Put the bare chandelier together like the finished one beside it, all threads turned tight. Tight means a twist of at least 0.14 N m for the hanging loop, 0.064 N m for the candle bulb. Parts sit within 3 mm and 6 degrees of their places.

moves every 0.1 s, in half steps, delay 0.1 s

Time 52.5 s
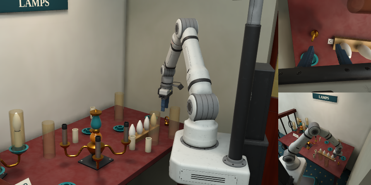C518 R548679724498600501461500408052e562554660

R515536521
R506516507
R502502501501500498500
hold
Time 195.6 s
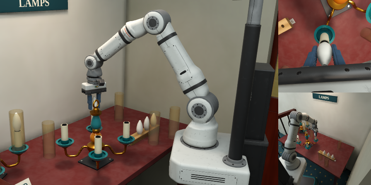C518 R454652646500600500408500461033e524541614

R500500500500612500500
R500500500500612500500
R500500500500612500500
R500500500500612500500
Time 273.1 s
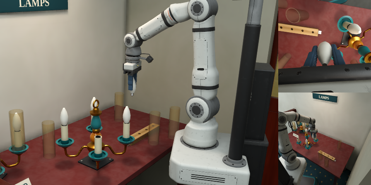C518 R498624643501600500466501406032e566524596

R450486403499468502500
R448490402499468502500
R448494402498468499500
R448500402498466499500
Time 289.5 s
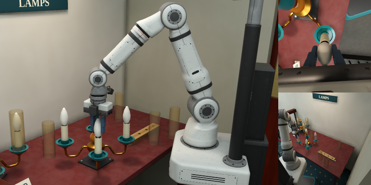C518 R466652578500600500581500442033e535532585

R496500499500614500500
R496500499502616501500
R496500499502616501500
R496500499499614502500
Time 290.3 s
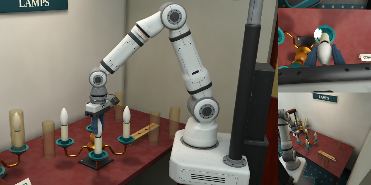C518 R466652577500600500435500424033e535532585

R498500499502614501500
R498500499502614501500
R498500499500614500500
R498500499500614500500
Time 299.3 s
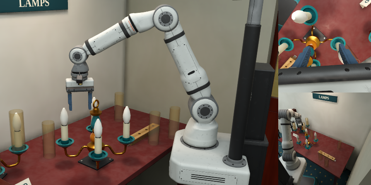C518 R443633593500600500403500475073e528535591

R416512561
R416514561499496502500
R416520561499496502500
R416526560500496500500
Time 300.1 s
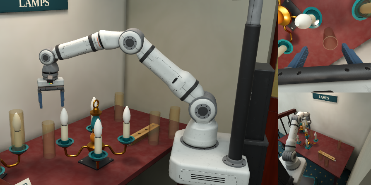C518 R407642619501600500405501468082e496562603

R488564508
R498558499
R500542500
R500520500
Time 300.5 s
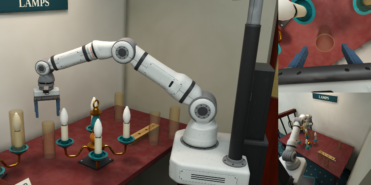C518 R403656622500600500405500467082e491571606

hold
hold
hold
R500516500
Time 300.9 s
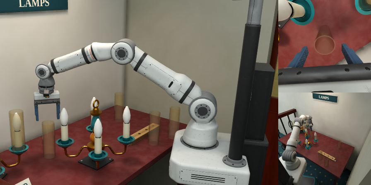C518 R403658622500600500406500467082e490572606

R502534501
R502548501
R500546500
R503540499
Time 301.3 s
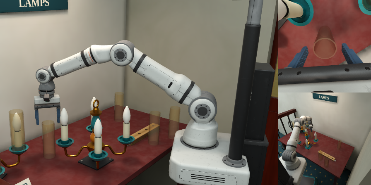C518 R403664622500600500406500467082e489574606

R500530500
R500516500
hold
hold
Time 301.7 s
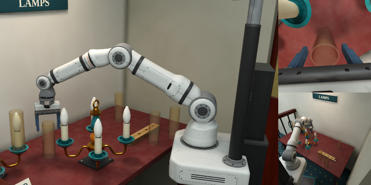C518 R403671622500600500406500467082e488577606

R500498500502500501472
hold
hold
hold
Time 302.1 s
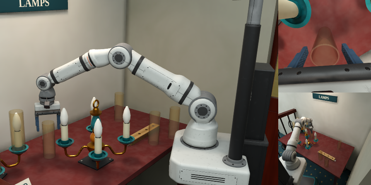C518 R403671622500600500406500467081e488577606

hold
hold
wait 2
R502500501500500500495
hold
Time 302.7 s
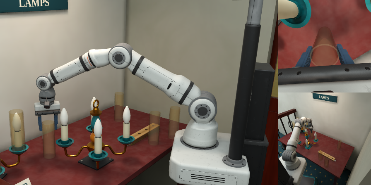C518 R403671622500600500406500467058e488577606

hold
hold
hold
R500480500
R500462500
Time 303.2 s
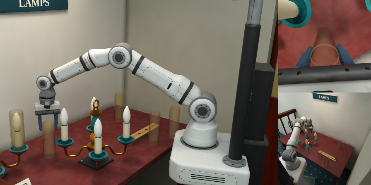C518 R403671622500600500406500467058e488576606

R500446500
R503444499
R500444500
R500446500
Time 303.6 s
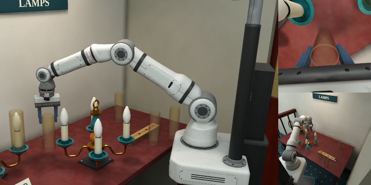C518 R403659622500600501406500467058e490572606

R500446500
R500446500
R500446500
R501446498
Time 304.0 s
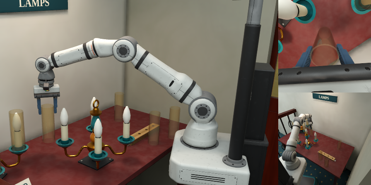C518 R403649622500600500406500467058e492569605

R503438499
R503426499
R506412496
R512402492
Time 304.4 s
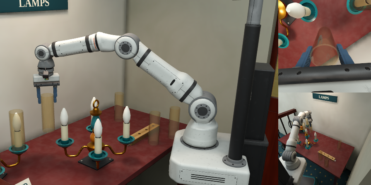C518 R403635622500600500406500467058e494566605

R518396486
R527398481
R534402475
R540406470
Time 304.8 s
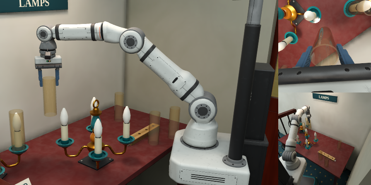C518 R409611617500600501405500467058e501557602

R549412463
R557424460
R557450460
R551480464
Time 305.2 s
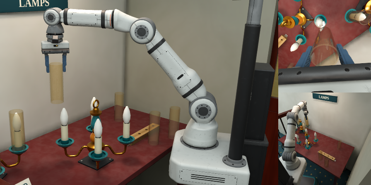C518 R420596609499600501405500467058e512546598

R534510475
R518526486
R509522495
R503508499
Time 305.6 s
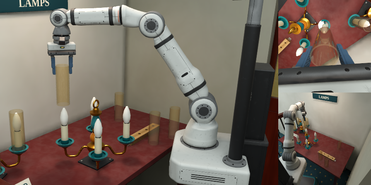C518 R425600606500600501406500467058e518541596

hold
hold
R502514501
R504530501
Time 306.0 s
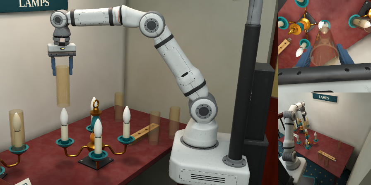C518 R425600606500600500406500467058e518541596

R504544501
R502554501
R500566500
R500576500
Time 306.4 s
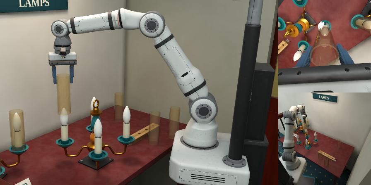C518 R426613606500600500406500467058e517542596

R502580501
R502580501
R502578501
R500574500
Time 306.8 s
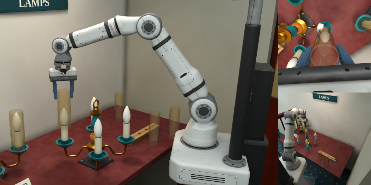C518 R426630606500600500406500467058e514544596

R500560500
R500542500
R503522499
hold
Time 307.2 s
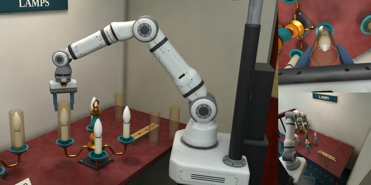C518 R426641606500600500406500467058e511546597

hold
hold
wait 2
R500504500
R500512500
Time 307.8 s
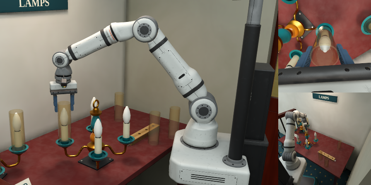C518 R426641606500600500406500467058e511546597

R501520498
R503520499
R502512501
hold
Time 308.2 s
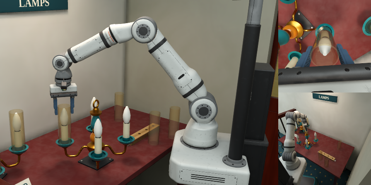C518 R426644606500600500406500467058e510547597

hold
hold
R501500498500500500514
hold
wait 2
